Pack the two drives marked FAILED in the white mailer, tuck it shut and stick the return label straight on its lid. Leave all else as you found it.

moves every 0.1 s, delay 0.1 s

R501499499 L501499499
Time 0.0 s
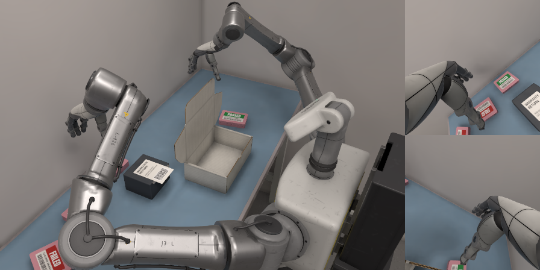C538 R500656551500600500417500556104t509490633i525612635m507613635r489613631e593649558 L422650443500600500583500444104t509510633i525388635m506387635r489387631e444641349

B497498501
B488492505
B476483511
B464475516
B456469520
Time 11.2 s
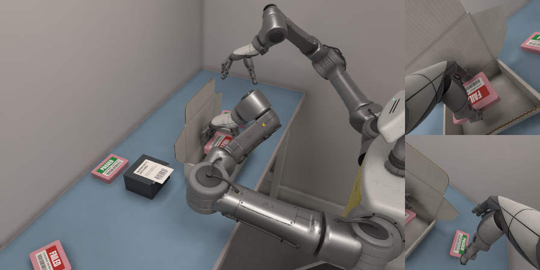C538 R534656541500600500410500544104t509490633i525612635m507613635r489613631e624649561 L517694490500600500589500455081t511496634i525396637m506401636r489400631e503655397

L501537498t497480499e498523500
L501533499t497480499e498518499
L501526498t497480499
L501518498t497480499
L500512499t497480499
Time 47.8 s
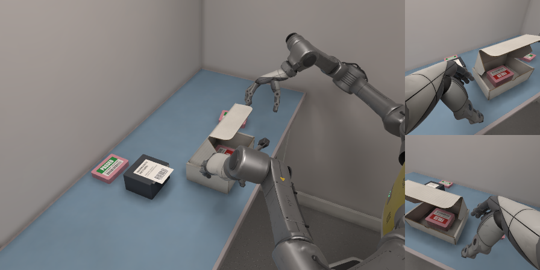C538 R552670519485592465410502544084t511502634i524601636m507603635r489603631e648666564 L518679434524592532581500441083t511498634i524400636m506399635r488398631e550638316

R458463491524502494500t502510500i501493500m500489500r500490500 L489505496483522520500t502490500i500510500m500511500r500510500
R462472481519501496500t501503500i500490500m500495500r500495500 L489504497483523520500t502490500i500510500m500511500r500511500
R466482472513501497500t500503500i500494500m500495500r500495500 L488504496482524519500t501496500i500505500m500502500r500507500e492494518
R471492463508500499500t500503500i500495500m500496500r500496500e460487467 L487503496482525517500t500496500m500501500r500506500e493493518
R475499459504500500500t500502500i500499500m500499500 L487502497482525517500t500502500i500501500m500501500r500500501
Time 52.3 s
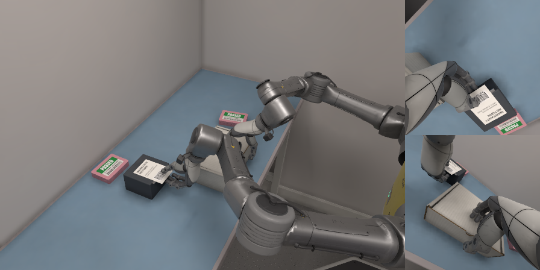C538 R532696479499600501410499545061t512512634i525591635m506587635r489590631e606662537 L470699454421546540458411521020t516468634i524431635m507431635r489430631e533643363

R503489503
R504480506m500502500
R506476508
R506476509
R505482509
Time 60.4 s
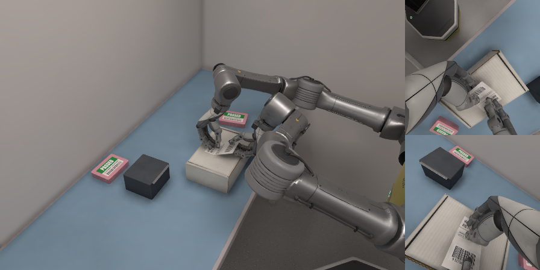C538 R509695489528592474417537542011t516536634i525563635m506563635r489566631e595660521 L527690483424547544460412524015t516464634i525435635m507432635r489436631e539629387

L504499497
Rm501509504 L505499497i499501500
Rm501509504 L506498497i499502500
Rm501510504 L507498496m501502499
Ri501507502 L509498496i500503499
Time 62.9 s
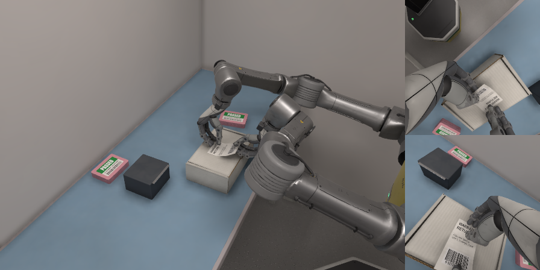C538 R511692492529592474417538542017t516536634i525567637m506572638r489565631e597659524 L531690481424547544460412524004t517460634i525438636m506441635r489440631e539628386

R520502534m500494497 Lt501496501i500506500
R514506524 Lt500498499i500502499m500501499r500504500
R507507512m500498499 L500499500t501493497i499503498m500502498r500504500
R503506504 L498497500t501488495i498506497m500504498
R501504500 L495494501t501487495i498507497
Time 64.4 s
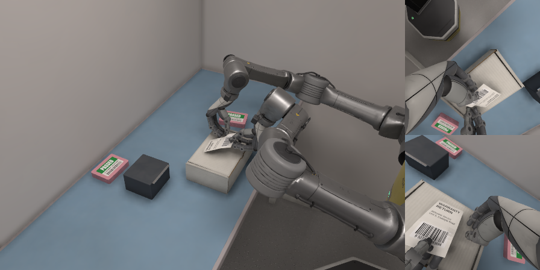C538 R518694506529592473417538542012t516536634i525564635m506564635r489565631e604663535 L526686483424547544460412524000t518456634i525443635m507444635r489448631e540627387

R499495497499500500500 L500500499500502500500t500488496
R497489494498500501500 L500500499501504500500t500488496
R492486485 L500502498501505499500t500489495
R488487476 L500503498501505499500t500489495m499505497
R484493469 L500506497501504500500t500489495
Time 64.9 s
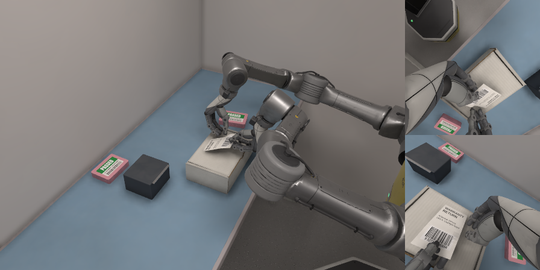C538 R516691502528592472417538541012t516536634i525564635m506565636r489565631e603661532 L526687483426547549461412526000t518456634i525443635m507444635r489448631e539628385

R483499468 L500508498501503500500t500488496i499506498
R486506474 L501508499t500488496
R491510482 L501506499t500488496m500504498e499503501
R496511491 L502504499t500488496e500501501
R499509496 Lt500488496
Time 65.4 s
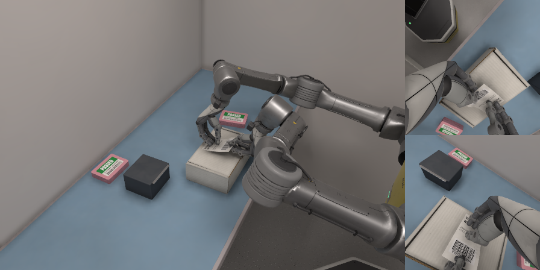C538 R509693490528592472417538541012t516536634i525564635m506565636r489565631e595659522 L526691483428547552461412527000t518456634i525443635m506444635r489448631e538630383

R501508500 L501499500t500488496m500505498
R502507500 Lt500488496
Rm500502501 Lt500489496
Rr500501500 Lt500489495
Ri500503501m500505502 Lt500489495
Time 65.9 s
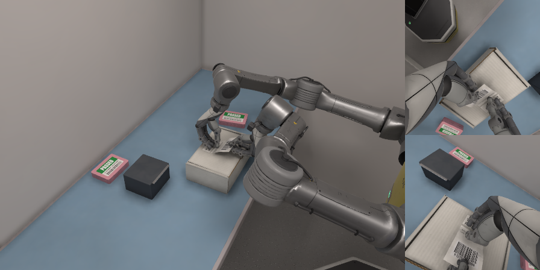C538 R508695489528592472417537541009t516536634i525562635m506561634r489564631e595661522 L526691483428547552461412526000t518456634i525443635m506444635r489448631e538630383

Ri500504501r500502501 Lt500489496
Rm501506502 Lt500490497i499505498m500504498
Ri501505501m501507503r500503501 Lt500496499i499502499m500502499
Rm501507503 Lt500500499i500499500m500499500
Ri501505501m500508503 Lt500501500r500499500
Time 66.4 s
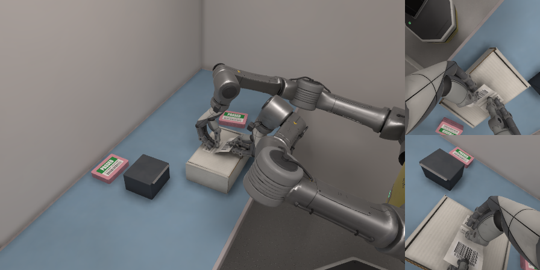C538 R508695489528592472417537541010t516536634i525563635m507562634r489564631e595661522 L526691483428547552461412526000t517456634i525443635m506444635r489448631e538630383

Ri501505502 Li500499500m500499500r500498500
Ri501505502m500509504r500503501 Lt500501500i500499500m500499500r500498500
Ri501505502 Lt500502500i500497500m500498500r500497500
Ri501506502m501509504 Lt499506500i500492500m500493500r500493500
Li500491500r500492500
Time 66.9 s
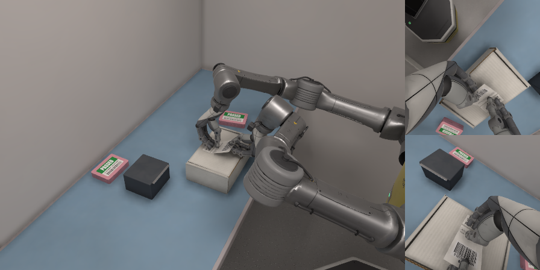C538 R509695489528592472417537541010t516536634i525563635m506563634r489565631e595661521 L526691483428547552461412526002t517459634i525440635m506441636r489445631e538630383

Rm501510504 Li500493500m500495500r500492500
Li500496500m500498499r500494500
Ri501507501m500510504 L501499499i500501500
Rm500511504 L503499498
L504499497i500503500
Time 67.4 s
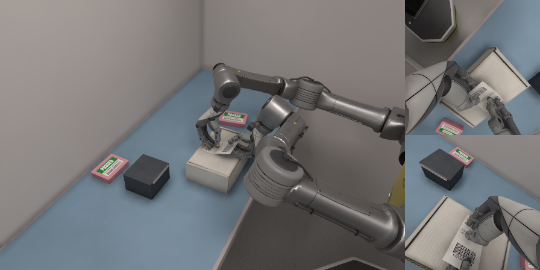C538 R509695489528592472417537541011t516536634i525564635m506563634r489566631e595661522 L526691483428547552461412526015t516464634i525433635m506433636r489435631e538630383

L506498497t500500501
Rm501512505 L507498496m500501500
Ri500506502 L508497496i499503499
Rm501513505 L507498496m500502500
Li499504499
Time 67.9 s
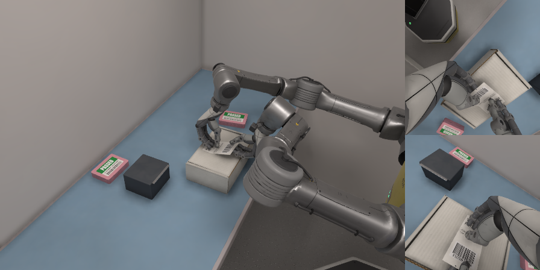C538 R508695489528592472417538541011t516536634i525564635m506563635r489566631e595661522 L528691482428547552462411526015t516464635i525433636m506433635r489434631e538629383

Rm501514505 Lm500502500
hold
R501506501i501506502m501514505r500501501 Li500504499
Li500499500
R500508501m501514504 L500500500m500499500
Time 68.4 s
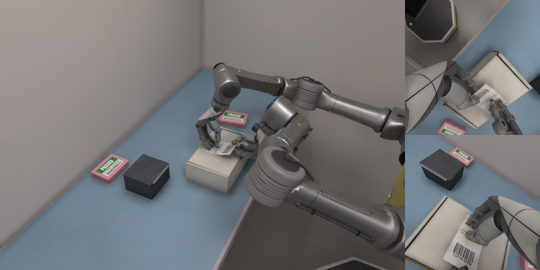C538 R509694489527592472417537541012t516536634i525565636m507564635r489567632e595661522 L529690481428547552462412526011t516464635i525437635m506435635r489434631e538629382

Ri501505501r499500500 L501500500i500498500
L502499499
L503499498
Rr501500500 L504499498
Rm501515505 L504500498
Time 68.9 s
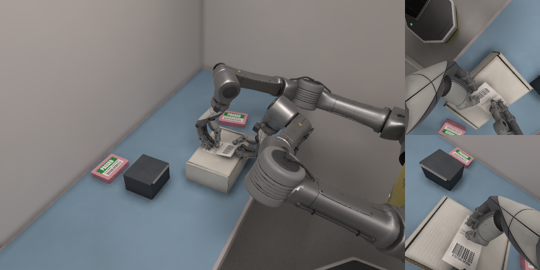C538 R508694489527592472417537541011t516536634i525564635m507563635r488565632e595661521 L530690481428547552461412526013t516464635i525435635m506435635r489434631e538629382

L504500498
Rm500516505 L503499498
L501499499
hold
hold
Rm501517505
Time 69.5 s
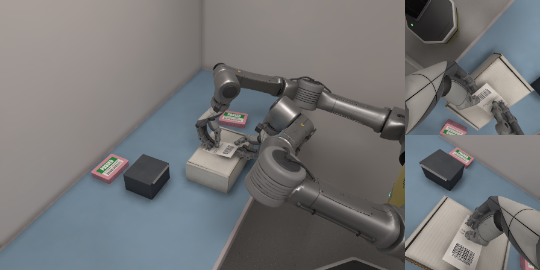C538 R508694489527592472417537541011t516536634i525565635m506564635r489565632e595661521 L532690480428547552461412526013t516464635i525435635m506435635r489434631e538628382

hold
R505507498 L502499498t500502500i500498500m500498500r500498500
R516506493499500500500 L505496494500499499500t499506500i500494500m500495500r500494500
R527506487 L507493487499498499500t499509499i500491500m500492500r500491500
R534507480 L506492479499497498500t498510499i500490500m500490500r500490500
R530507478i500499500m500509505e506514510 L500491471498495498500t498511500i500489500m500489500r500489500
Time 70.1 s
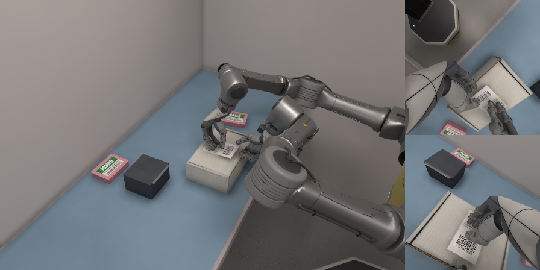C538 R515694486525593472416535541018t516536634i526570637m507571636r489565632e598662526 L533688477428548550460412526027t515471634i525428635m506428635r489427631e539627380

R514508481i499496499 L493491464497493497500t498511500i500489500m500489500r500489500
R495506490i499495499m500507505 L488490460497492496500t498511500i500489500m500489500r500489500
R477506504m500507504 L483489459497493496500t498511500i500490500m500489500r500490500
R471504517m501509504 L480487460497495497500t498511500i500490500m500490500r500490500e504495463
R479503526499500499500 L477486462498497497500t498510500i500490500m500490500r500490500e506495463
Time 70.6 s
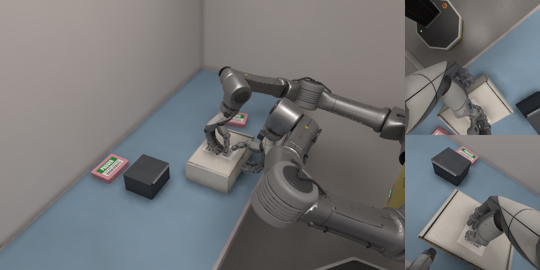C538 R514694483527592472417537541012t516536634i525565636m506563636r489565632e597663525 L529683457426554540452416525062t512488634i525410635m507410635r489409631e540624365

R496503527 L476484464498498497500t498510500i500489500m500490500r500489500
R517503519 L476483467498498498500t498510500i500489500m500489500r500489500
R534503508m500513504 L478484471498499498500t498511499i500490500m500489500r500490500
R543502496m500512503 L482486476t499510499m500489500r500491500
R544499490m500510503 L487490482499500499500r500493500
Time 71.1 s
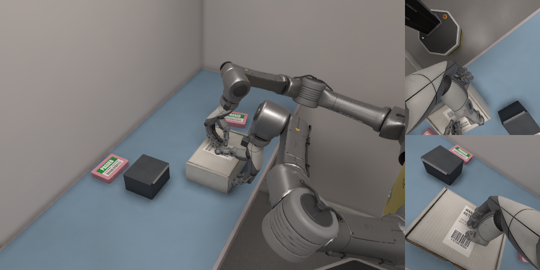C538 R518694490527592472416537541013t516536634i525565636m507568637r489565632e600663529 L517676439428559537448419526098t509506634i525392635m507392636r488392632e543622346

R537495489m500507502 L494495490i500497500
R526493493m499503502 Li500496500
R514495497m499498500
Rm500492497
Rm500491497
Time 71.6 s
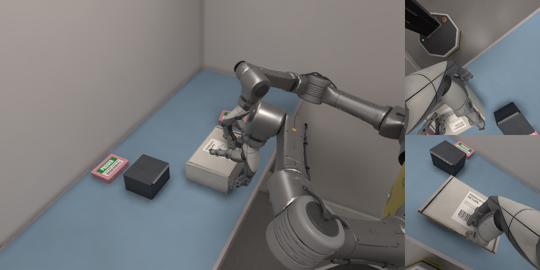C538 R531692487527592471417537541016t516536634i525565636m506573639r489565632e607664538 L514674436428559537447419527104t509510633i525389635m507387636r488386632e544623341

Rm500494497
R500500499
R499503497
R497506494e494508494
R495508491 Le500499502
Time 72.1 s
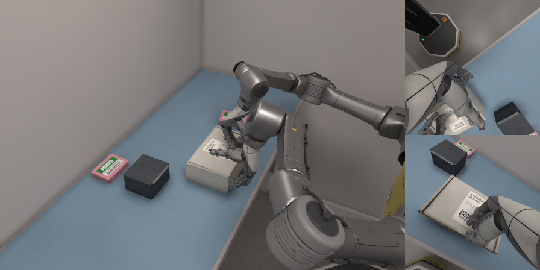C538 R531693486528592471417538541012t516536634i525565636m506565635r489565632e606665537 L514674436428559537447419527104t509510633i525389635m507387636r488386632e544623341

R494507487
R492504484
R490502483
R488502485
R488502491
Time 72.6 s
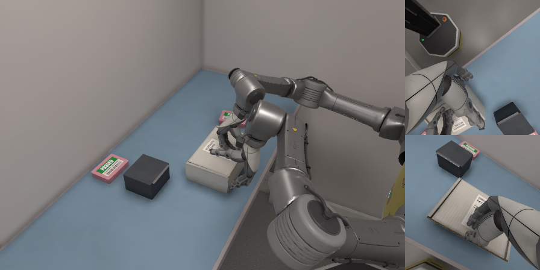C538 R526695479528592471417538541011t516536634i524564635m506564634r489565632e602666532 L514674436428559537447419527104t509510633i525389635m507387636r488386632e545622341

R490501500i501502500m501502502
R494501508i501503500m501503502r499501500
R500500516
R506498521i500503501m500505503
R511495522r500501500
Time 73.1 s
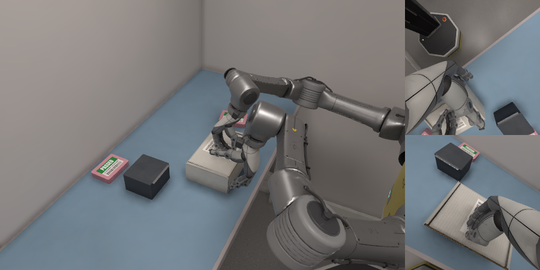C538 R523695481528592471417538541011t516536634i525564635m507562634r488565631e600665530 L514674435428559537447419527104t509510633i525389635m507387636r488386632e545622341

R513491520m500505502
R511488515i500499500
R508488509m500499499
Rm500497499
Rm500498499
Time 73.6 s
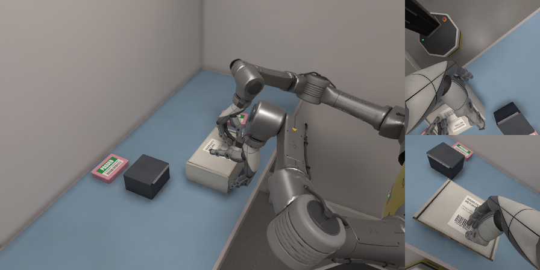C538 R527691489528592471417538541013t516536634i525565636m507567636r488566631e605663536 L514674436428559537447419527104t509510633i525389635m507387636r488386632e545622341

Rm500499499
R502499500
R504495503500500501500t499497501i500503500m500503500r500503500
R508485509501500502500t499493501i500506500m500507500r500507500e505498505
R514476518503500503500t498491500i500509500m500510500r500509500
R523472526506500506500t498489500i500510500m500510500r500510500
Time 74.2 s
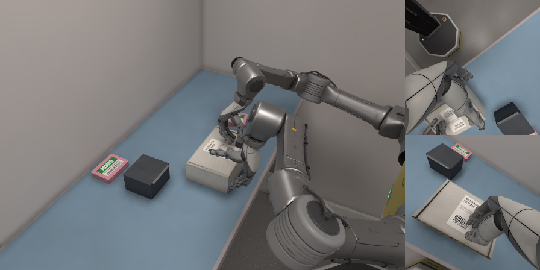C538 R528688491527592472416537541019t516533635i525568636m507568635r488569631e606662537 L514674436428559537447419527104t509510633i525389635m507387636r488386632e545622341

R532472533509500510500t498489500i500511500m500510500r500510500
R540475538512500513500t498489500i500511500m500510500r500511500
R544479540514500515500t498489500i500511500m500511500r500511500
R544483539515499516500t498489499i500511500m500511500r500511500
R541486536514499515500t498490499i500511500m500511500r500510500e556498528
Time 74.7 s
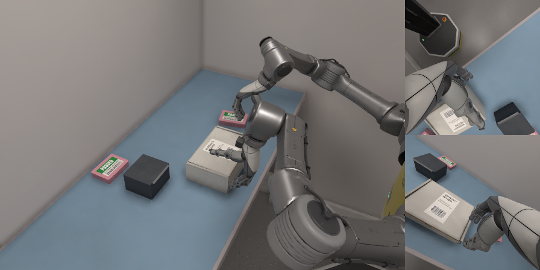C538 R543676509508599488412512545053t513516635i525585636m507585635r488586631e626656552 L514674436428559537447419527104t509510633i525389635m507387636r488386632e545622341

R535489531512500513500t498490500i500510500m500511500r500510500e549501521
R525492522509500509500t498489500i500510500m500510500r500510500
R513496511505500504500t498489500i500510500m500510500r501511500
Rt498490500i500510500m500510500r501510500
Rt499491499i500508499m500510500r500508500
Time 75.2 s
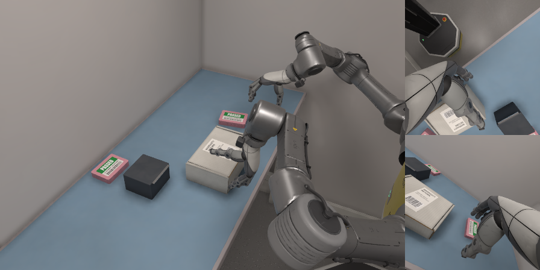C538 R557671524487599506412485544088t510498634i525603636m507603636r488604631e648655563 L515674436428559537447419527104t509510633i525389635m507387636r488386632e545622341

Ri500505499r500506500
hold
hold
hold
hold
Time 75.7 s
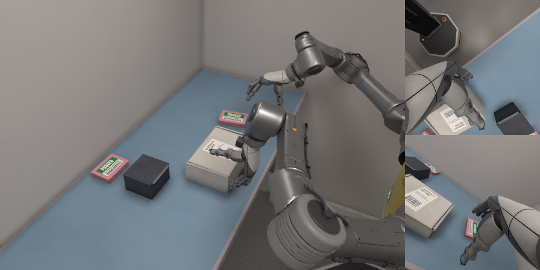C538 R557671524488599506412486545104t509490633i525612635m507613636r489613631e648655563 L514674436428559537447419527104t509510633i525389635m507387636r488386632e545622342

R501499499
hold
hold
hold
hold
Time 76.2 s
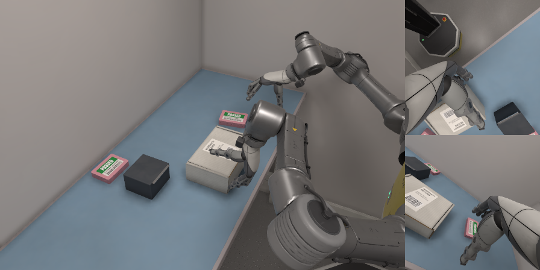C538 R557671523488599506412486545104t509490633i525612635m507613636r489613631e648655563 L514674436428559537447419527104t509510633i525389635m507387636r488386632e545622342

hold
hold
hold
hold
hold
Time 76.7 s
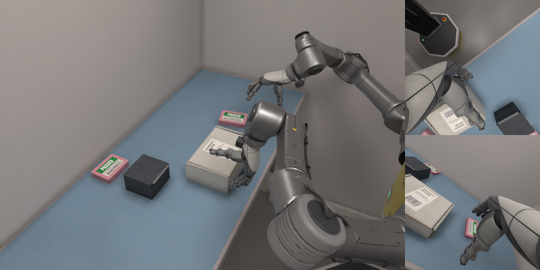C538 R557671523488599506412486545104t509490633i525612635m507613636r489613631e648655563 L514674436428559537447419527104t509510633i525389635m507387636r488386632e545622342

done
